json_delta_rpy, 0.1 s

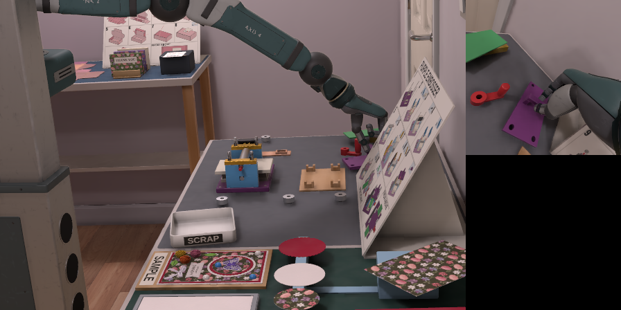R 283 -743 45, 4 -6 -100, 23 -97 6, 0, tips 14 36 124, 16 58 125, 6 44 67. Base. Camera -1473 -798 591, 93 21 -30, 19 -98 -8

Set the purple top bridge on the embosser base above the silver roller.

{"arm": {"position": {"x": 0.1, "y": -0.2, "z": 14.8}, "middle": {"middle_x": 0.0, "middle_y": 0.1, "middle_z": -1.1}}}
